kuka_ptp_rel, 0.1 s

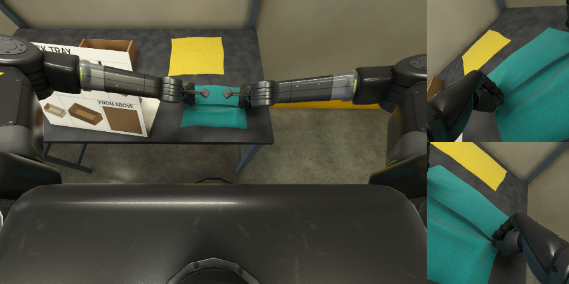R joints 82 38 -112 109 32 -62 96, 471 -123 16, 0 4 -100, 100 -1 0, 0, tips 14 38 124, 21 51 126, 6 51 125, -13 47 121, -28 49 110. L joints 87 32 -118 105 34 -54 95, 484 95 16, 1 -4 -100, -99 11 -1, 0, tips 14 -37 125, 21 -50 125, 5 -50 125, -12 -47 122, -28 -49 109. Torso joints 325. Base. Head 0 66. Camera 59 0 572, 39 0 -92, 0 -100 0

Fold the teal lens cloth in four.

R: PTP_REL {A1 -0.04, A2 0.02, A3 -0.01, A4 0.00, A5 -0.06, A6 0.01, A7 0.02}
R: GRIP(0.1)
L: SET_middle({middle_x 0.0, middle_y 1.2, middle_z -0.7})
